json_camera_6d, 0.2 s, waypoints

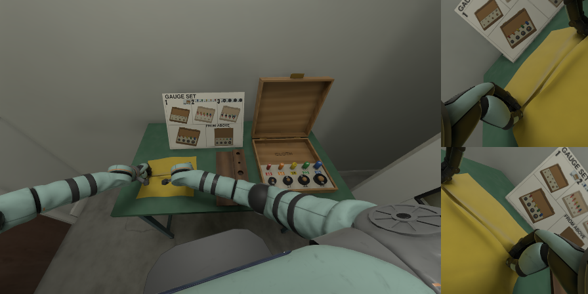R -155 141 728, 0 65 76, -3 -76 64, 0, tips 13 36 102, 17 49 104, 4 46 104. L -352 144 724, -1 64 77, 3 77 -64, 0, tips 14 -37 101, 17 -48 104, 3 -45 103. Base. Head -14 49. Camera 658, 0 -65 -76
{"right": {"position": [-0.155, 0.141, 0.728], "rotation": [-1.000, 0.018, -0.021, -0.027, -0.764, 0.645], "gripper": 0.000, "thumb": [0.013, 0.036, 0.102], "index": [0.017, 0.049, 0.104], "middle": [0.004, 0.046, 0.104]}, "left": {"position": [-0.352, 0.144, 0.724], "rotation": [1.000, -0.016, 0.023, 0.027, 0.766, -0.642], "gripper": 0.000, "thumb": [0.014, -0.037, 0.101], "index": [0.017, -0.048, 0.104], "middle": [0.003, -0.045, 0.103]}, "base": [0.000, 0.000, 0.000], "head": [-0.248, 0.851]}

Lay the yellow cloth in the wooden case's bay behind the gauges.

{"right": {"position": [-0.155, 0.141, 0.728], "rotation": [-1.000, 0.018, -0.020, -0.027, -0.763, 0.645], "gripper": 0.000, "thumb": [0.014, 0.047, 0.098], "index": [0.017, 0.041, 0.101], "middle": [0.004, 0.041, 0.102]}, "left": {"position": [-0.353, 0.145, 0.724], "rotation": [1.000, -0.016, 0.023, 0.027, 0.764, -0.645], "gripper": 0.000, "thumb": [0.015, -0.047, 0.098], "index": [0.017, -0.038, 0.101], "middle": [0.003, -0.041, 0.102]}, "base": [0.000, 0.000, 0.000], "head": [-0.248, 0.850]}
